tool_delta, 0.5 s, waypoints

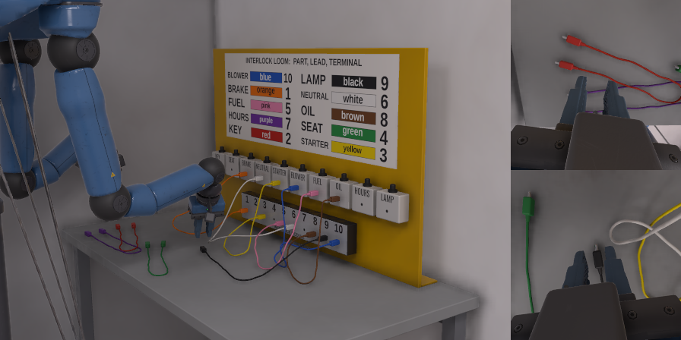R -161 535 1915, -16 88 44, 94 0 33, 24. L -444 461 2130, 23 97 10, 41 0 -91, 24. Base. Camera 596, 0 18 98, 100 2 0

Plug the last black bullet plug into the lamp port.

R470500533500500500500 L500500500 B500500500
